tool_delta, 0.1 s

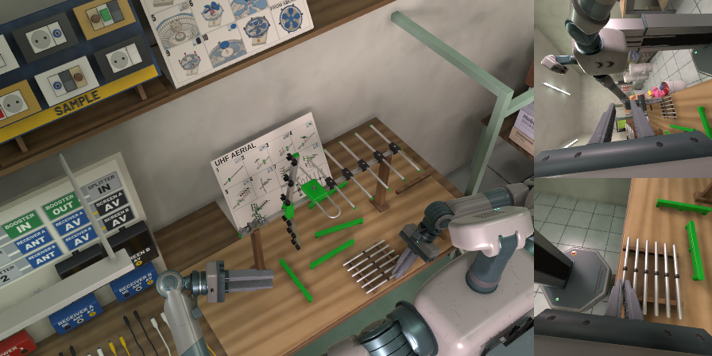R 330 1637 930, -43 86 -27, -53 0 85, 7. L -80 1303 734, 98 14 11, -13 99 -8, 34. Base. Camera 1666, -5 77 64, 100 6 0

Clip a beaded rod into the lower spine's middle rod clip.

R502500496500500500494 L500500500500500500500 B500500500
